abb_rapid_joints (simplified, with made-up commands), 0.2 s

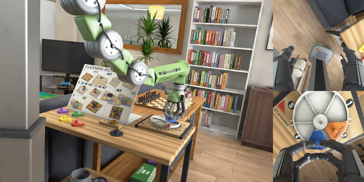R joints 53 33 11 55 137 123 145, 401 -629 68, -1 1 -100, 48 -88 -2, 6, tips 18 -13 131, 18 10 131, -18 6 129, -18 -6 129. L joints 4 -41 89 69 111 158 -141, 409 220 191, 0 1 -100, 37 -93 0, 126, tips 18 74 147, 18 -74 147, -18 -74 147, -18 74 147. Torso joints 764. Base. Camera -670 -316 422, 97 -10 -20, -9 -99 9
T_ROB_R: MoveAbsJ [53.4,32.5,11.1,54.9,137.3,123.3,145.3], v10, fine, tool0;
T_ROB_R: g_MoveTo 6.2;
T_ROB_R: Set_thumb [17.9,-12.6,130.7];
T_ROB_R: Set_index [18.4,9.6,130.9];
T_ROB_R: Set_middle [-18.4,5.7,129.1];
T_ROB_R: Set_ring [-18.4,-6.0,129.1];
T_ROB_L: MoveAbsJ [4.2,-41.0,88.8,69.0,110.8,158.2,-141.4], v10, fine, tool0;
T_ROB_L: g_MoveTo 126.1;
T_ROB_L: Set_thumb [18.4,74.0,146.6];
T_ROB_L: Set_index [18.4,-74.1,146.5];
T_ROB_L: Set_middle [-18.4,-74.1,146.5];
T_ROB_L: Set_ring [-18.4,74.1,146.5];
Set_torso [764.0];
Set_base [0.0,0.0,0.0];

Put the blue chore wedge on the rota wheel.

T_ROB_R: MoveAbsJ [53.9,35.1,8.6,52.4,140.1,118.8,147.8], v80, fine, tool0;
T_ROB_R: g_MoveTo 0.0;
T_ROB_R: Set_thumb [18.1,-2.8,125.1];
T_ROB_R: Set_index [18.4,-5.7,121.2];
T_ROB_R: Set_middle [-18.4,-6.2,121.7];
T_ROB_R: Set_ring [-18.4,5.1,121.8];
T_ROB_L: MoveAbsJ [4.2,-41.0,88.8,69.0,110.8,158.2,-141.5], v10, fine, tool0;
Set_base [-0.1,-0.1,0.0];
